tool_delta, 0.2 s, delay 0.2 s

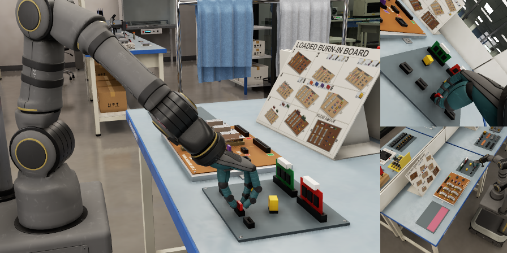R 82 355 763, 7 100 2, 97 -7 25, 8, tips 13 29 104, 17 49 106, 4 50 105. Base. Camera 1185, -1 26 96, 100 3 0

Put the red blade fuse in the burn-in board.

R500500500500500500492t500504500i500494500m500497500 B500500500
